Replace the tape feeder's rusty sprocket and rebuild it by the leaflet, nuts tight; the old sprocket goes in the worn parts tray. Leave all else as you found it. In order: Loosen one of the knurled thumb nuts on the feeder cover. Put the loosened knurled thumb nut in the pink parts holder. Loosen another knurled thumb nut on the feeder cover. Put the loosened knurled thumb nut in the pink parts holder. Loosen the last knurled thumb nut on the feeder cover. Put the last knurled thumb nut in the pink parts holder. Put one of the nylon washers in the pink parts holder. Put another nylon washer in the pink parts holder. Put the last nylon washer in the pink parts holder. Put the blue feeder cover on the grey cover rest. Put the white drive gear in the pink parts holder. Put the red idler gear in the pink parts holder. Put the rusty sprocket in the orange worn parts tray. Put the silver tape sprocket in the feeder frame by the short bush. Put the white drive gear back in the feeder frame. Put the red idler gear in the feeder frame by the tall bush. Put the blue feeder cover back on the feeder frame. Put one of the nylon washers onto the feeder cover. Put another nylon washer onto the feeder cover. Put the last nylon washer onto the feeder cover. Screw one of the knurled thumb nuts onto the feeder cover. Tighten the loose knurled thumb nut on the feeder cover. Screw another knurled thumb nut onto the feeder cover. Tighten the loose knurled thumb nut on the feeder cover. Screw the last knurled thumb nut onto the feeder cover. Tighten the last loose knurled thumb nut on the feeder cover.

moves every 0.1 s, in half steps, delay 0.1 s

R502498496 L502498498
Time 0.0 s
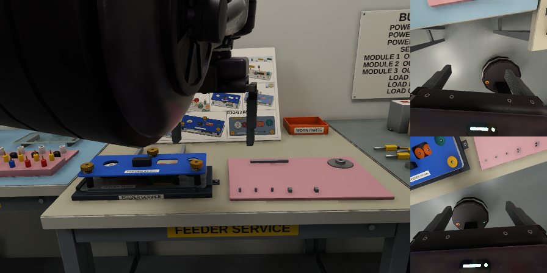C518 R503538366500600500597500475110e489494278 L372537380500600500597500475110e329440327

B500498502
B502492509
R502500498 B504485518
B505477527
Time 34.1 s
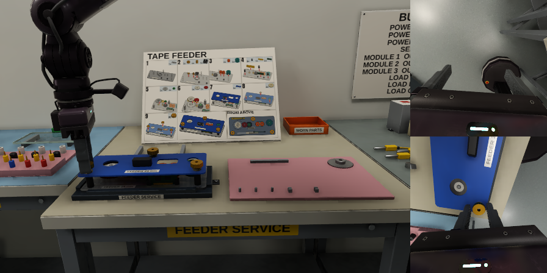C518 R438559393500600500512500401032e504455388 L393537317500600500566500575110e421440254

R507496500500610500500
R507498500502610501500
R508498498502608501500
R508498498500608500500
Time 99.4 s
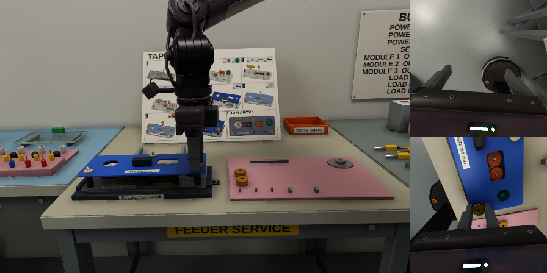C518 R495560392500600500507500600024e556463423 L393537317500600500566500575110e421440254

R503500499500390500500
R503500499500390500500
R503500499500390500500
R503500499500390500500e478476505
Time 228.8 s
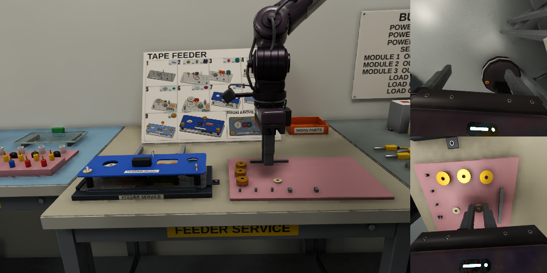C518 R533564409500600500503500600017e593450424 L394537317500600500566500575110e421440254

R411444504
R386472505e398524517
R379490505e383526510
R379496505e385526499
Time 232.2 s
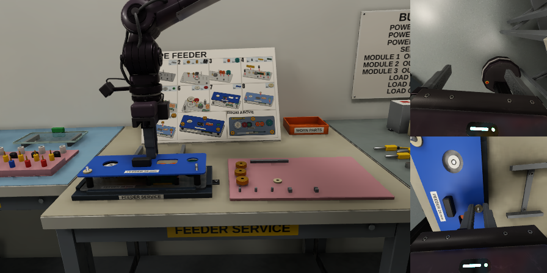C518 R469561412500600500503500600017e537461417 L393537317500600500566500575110e421440254

hold
R504498500500500500511
hold
hold
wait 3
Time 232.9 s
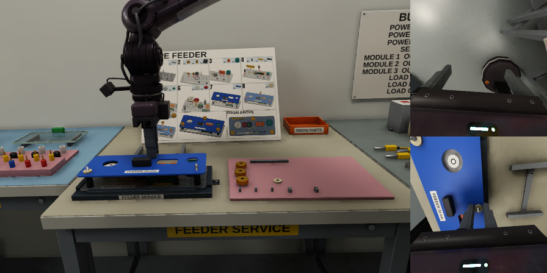C518 R469561412500600500503500600025e537461417 L393537317500600500566500575110e421440254

R504494498
R509472496
R522450495
R562452487e553478533
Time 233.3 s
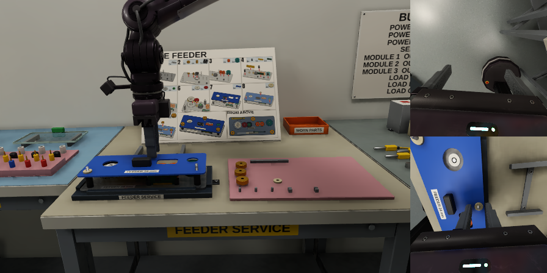C518 R470559412500600500503500600028e538460418 L393537317500600500566500575110e421440254

R602468476
R625484469
R630496468
R628500469
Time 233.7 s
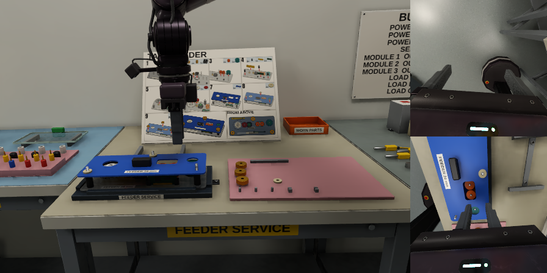C518 R488551407500600500503500600028e556457426 L393537317500600500566500575110e421440254

R625500469
R625502469e598474502
R623508468e595470495
R615528470500500500500
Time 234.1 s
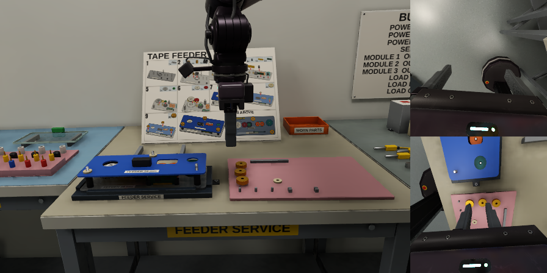C518 R516552401500600500503500600028e579453427 L394537317500600500566500575110e421440254

R598550474
R563560485
R528556494
R506534499
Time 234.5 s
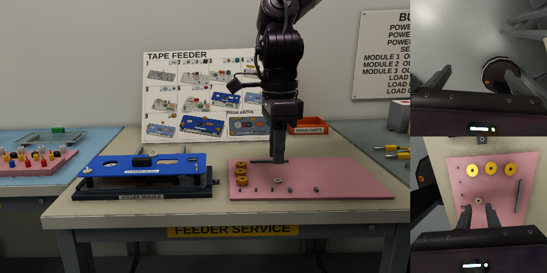C518 R537561395500600500503500600028e594451424 L394537317500600500566500575110e421440254

hold
R501498498
hold
hold
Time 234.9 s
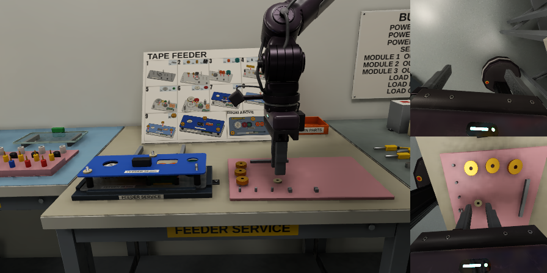C518 R537565395500600500503500600028e594452423 L393538317500600500566500575110e421440254

hold
R501500498
R499500497
hold
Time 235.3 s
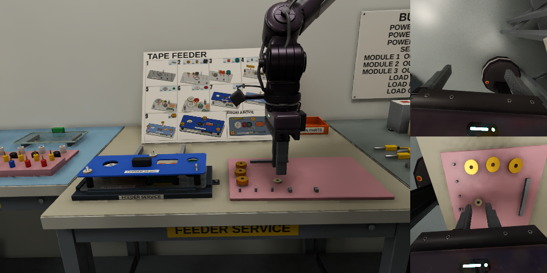C518 R537565395500600500503500600028e594452423 L394537317500600500566500575110e421440254

hold
hold
R501516498
R500532500
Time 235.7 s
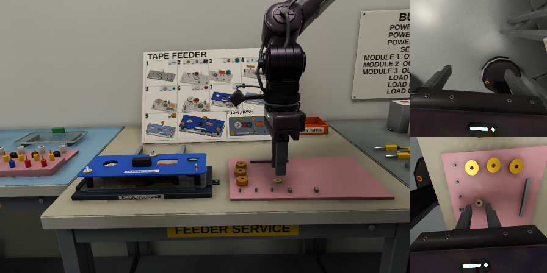C518 R537566395500600500503500600028e593452423 L394537317500600500566500575110e421440254

R500530500
R502520501
R503510499
hold
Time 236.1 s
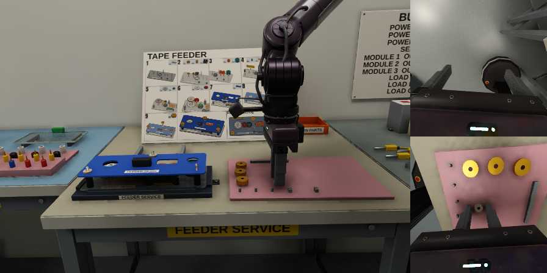C518 R537572395500600500503500600028e592456423 L393537317500600500566500575110e421440254

hold
R501500498500500500472
hold
hold
hold
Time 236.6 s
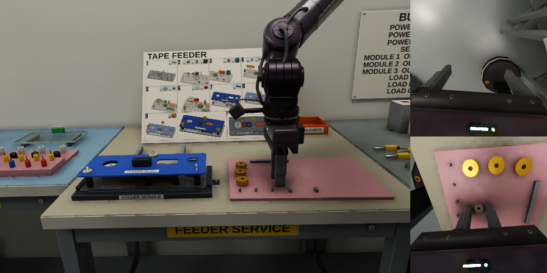C518 R537572395500600500503500600028e591456423 L393537317500600500566500575110e421440254

hold
hold
R503494499
R501468498
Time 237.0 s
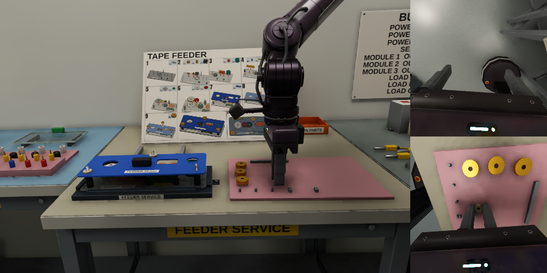C518 R537572395500600500503500600017e591456423 L393537317500600500566500575110e421440254

R494440499
R469420497e485478512
R440414494
R406438491
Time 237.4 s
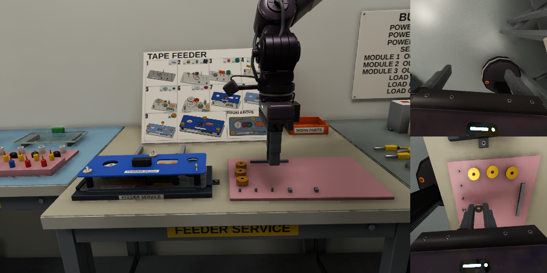C518 R532558395499600500503500600017e592452424 L394537317500600500566500575110e421440254

R384470489
R374490488
R381498487
R406498489e405516490
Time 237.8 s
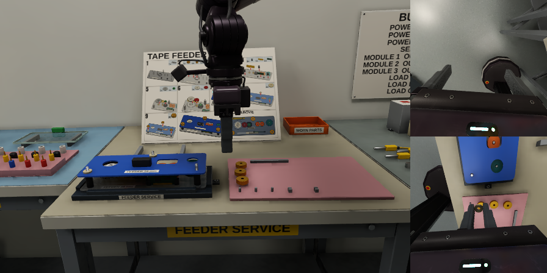C518 R507552393500600500503500600017e571457426 L393538317500600500566500575110e421440254

R437498492
R470498495
hold
hold
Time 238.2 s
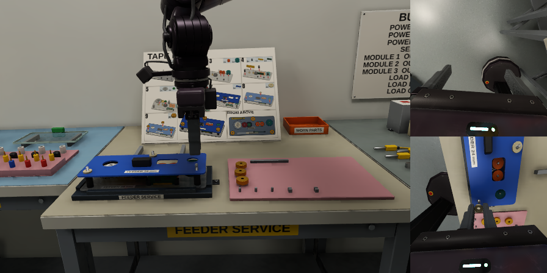C518 R494552391500600500503500600017e557460424 L393537317500600500566500575110e421440254

hold
hold
hold
R503512499
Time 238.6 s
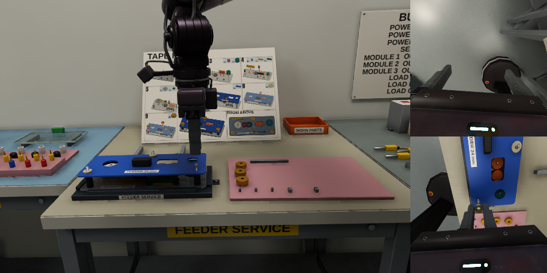C518 R494552391500600500503500600017e557460424 L393537317500600500566500575110e421440254

R503524499
R506524499
R504518500
R503512499
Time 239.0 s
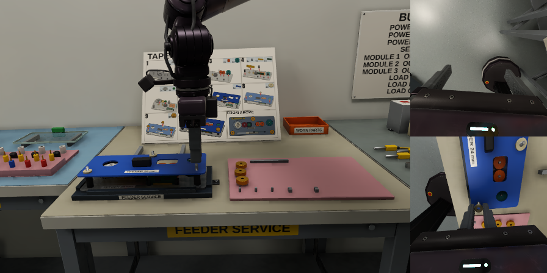C518 R495556391500600500503500600017e557462424 L393537317500600500566500575110e421440254

R503506499
R503504499
R503506499
R503508499
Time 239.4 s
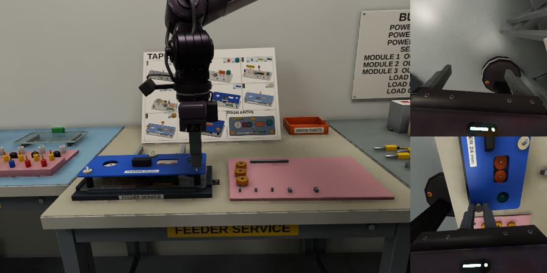C518 R495558391500600500503500600017e557462423 L393537317500600500566500575110e421440254

R502512501
R503514499
R503510499
R503506499
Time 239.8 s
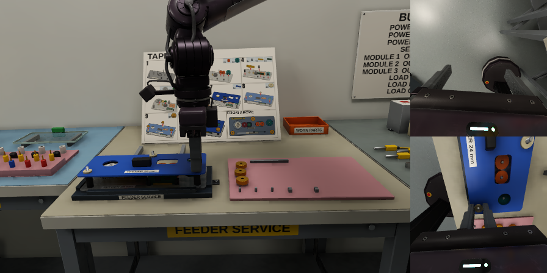C518 R495561391500600500503500600017e556464423 L393537317500600500566500575110e421440254

hold
hold
R503500499500500500519
hold
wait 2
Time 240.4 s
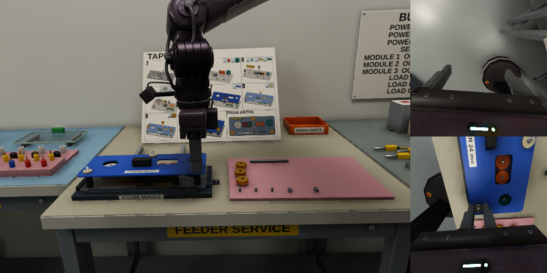C518 R495561391500600500503500600017e556464422 L393537317500600500566500575110e421440254

hold
hold
R503494502500498500500
R506472501500486500500
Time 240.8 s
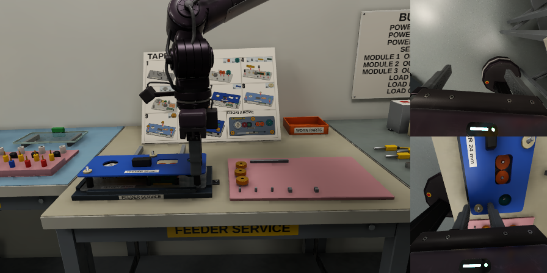C518 R495561391500600500503500600036e556464422 L393537317500600500566500575110e421440254

R513450506500468500500
R538454519500436500500
R563470532500408500500
R576488537500396500500e565456521
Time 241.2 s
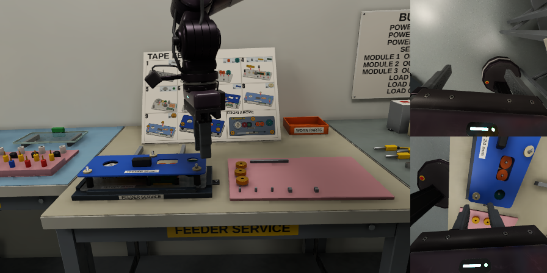C518 R500553394500600500467500594036e560459425 L393538317500600500566500575110e421440254

R576504537500394500500e562460515
R567528532500394500500e550474507
R554548527500396500500
R532556517500412500500
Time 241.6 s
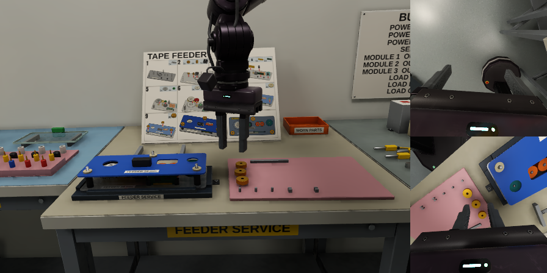C518 R514555401500600500414500551036e574451429 L394537317500600500566500575110e421440254

R516554508500436500500
R506532501500464500500
hold
hold
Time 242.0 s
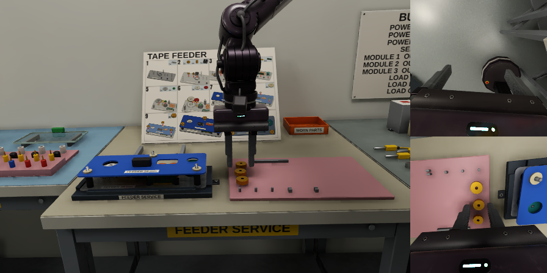C518 R518565404500600500400500503036e575452428 L393537317500600500566500575110e421440254

hold
R503516499
R502532501
R502530501
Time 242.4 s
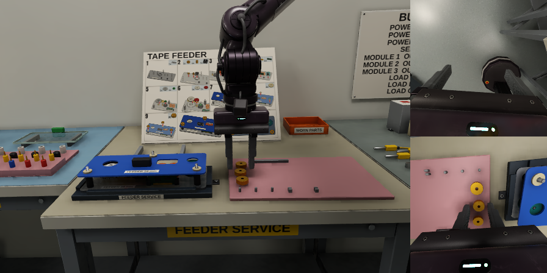C518 R518568404500600500400500503036e574453428 L394537317500600500566500575110e421440254

R502520501
R501510498
hold
hold
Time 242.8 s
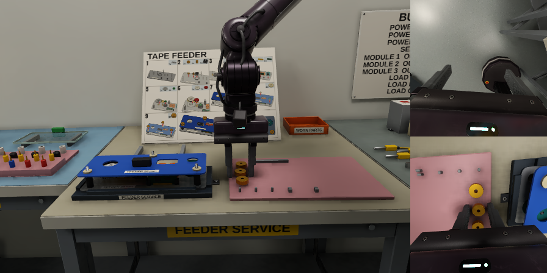C518 R518572404500600500400500503036e573455427 L393537317500600500566500575110e421440254

hold
R503498499500500500464
hold
hold
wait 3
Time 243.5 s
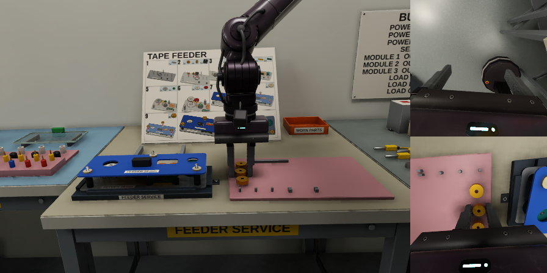C518 R518572404500600500400500503025e573455427 L393537317500600500566500575110e421440254

R500496500500498500500
R500474500500490500500
R498448499500476500500
R486422496500448500500e496460514
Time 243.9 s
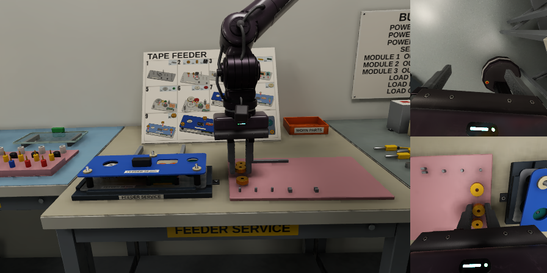C518 R518568404500600500400500497025e573454427 L393537317500600500566500575110e421440254

R469410493500420500500e476454516
R440424491500406500500e445464513
R416448488500404500500e415480504
R401472486501406498500e395492494
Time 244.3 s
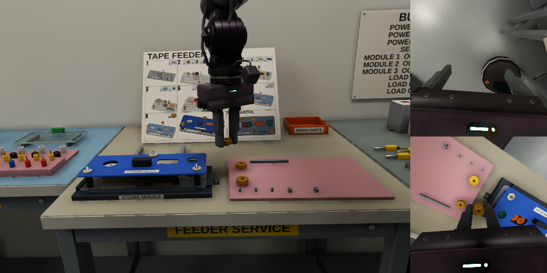C518 R508551402500600500420500441025e569446430 L394537317500600500566500575110e421440254

R393490483500406500500e387494484
R393498483500404500500
R395498484501404503500
R397498483501404503500
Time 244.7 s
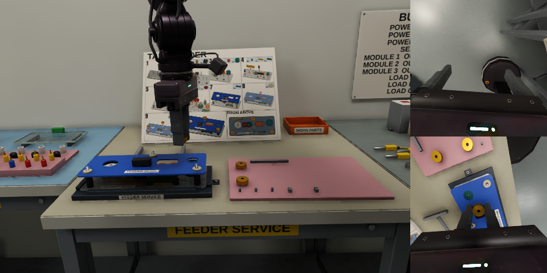C518 R487549400501600500471500404025e546444427 L393538317500600500566500575110e421440254

R396498485500404500500
R394498486500404500500
R395498484499406502500
R396496485501406503500
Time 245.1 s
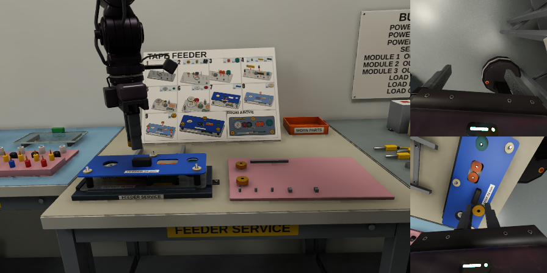C518 R460549396501600500550500413025e523441417 L393537317500600500566500575110e421440254

R402498487502410501500
R424498490502432501500
R446496492499456502500
R476496497499478502500
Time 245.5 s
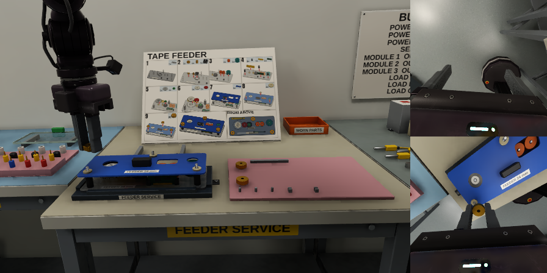C518 R440549393500600500589500455025e506440399 L393538317500600500566500575110e421440254

R497496501
hold
hold
hold
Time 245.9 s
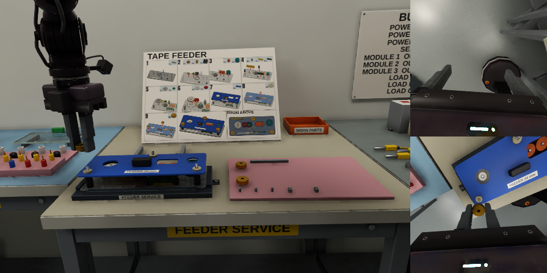C518 R438549393500600500592500460025e504441395 L393537317500600500566500575110e421440254

hold
hold
R508498498
hold
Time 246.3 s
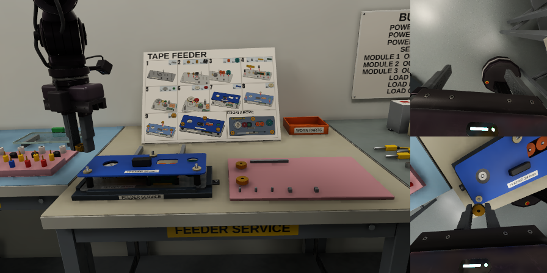C518 R438549393500600500592500460025e504441395 L393537317500600500566500575110e421440254

hold
hold
hold
R504510500500484500500
